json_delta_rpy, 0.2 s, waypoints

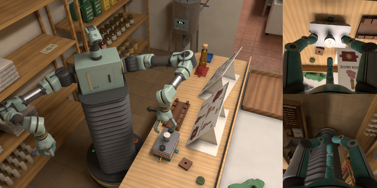R 432 -351 182, 0 0 -100, -89 -45 0, 14, tips 0 -15 147, 13 8 147, -13 8 146. L 450 291 196, 1 0 -100, -99 11 -1, 74, tips 0 45 147, 39 -23 147, -39 -22 146. Base. Camera 1314 -12 1278, -73 16 -67, 25 97 -5

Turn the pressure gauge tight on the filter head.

{"right": {"position": {"x": -0.9, "y": 0.0, "z": 0.9}, "rotation": {"roll": 0.2, "pitch": -0.3, "yaw": -0.1}, "grip": 0.09, "thumb": {"thumb_x": 0.0, "thumb_y": 1.4, "thumb_z": -0.9}, "index": {"index_x": -0.7, "index_y": -0.5, "index_z": -0.5}, "middle": {"middle_x": 1.2, "middle_y": 0.1, "middle_z": 0.0}}, "left": {"position": {"x": -29.5, "y": -33.6, "z": 50.0}, "rotation": {"roll": 0.2, "pitch": 0.4, "yaw": 0.6}, "thumb": {"thumb_x": 0.0, "thumb_y": 0.6, "thumb_z": 0.2}, "index": {"index_x": 0.4, "index_y": -0.1, "index_z": 0.0}, "middle": {"middle_x": -0.3, "middle_y": -0.2, "middle_z": 0.0}}, "base": {"forward": 0.2, "left": -0.4, "turn_left": 0.0}}
